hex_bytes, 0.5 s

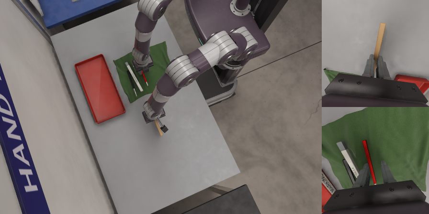R -104 1441 520, -1 100 -1, 92 1 38, 34. L -46 1389 258, 0 100 0, -92 1 -38, 12. Base. Camera 1462, -1 98 22, 100 1 0

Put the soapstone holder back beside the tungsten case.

7FB85379D800800800A37800800800800800800FFF800800800
